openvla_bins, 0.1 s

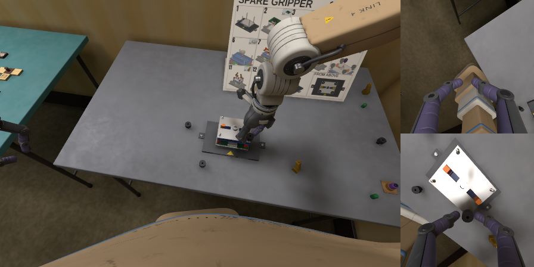R 154 7 587, 0 50 87, 84 -47 27, 27, tips 0 -22 146, 0 21 146. L -423 46 441, 0 50 86, 63 -67 39, 16, tips 0 17 146, 0 -16 146. Base. Head -5 60. Camera 622, 0 -50 -87

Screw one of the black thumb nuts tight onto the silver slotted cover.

128 128 128 128 107 92 34 128 128 128 128 128 128 128 128 128 128 128 128 33 128 128 128 128 128 128 128 128 128 128 128
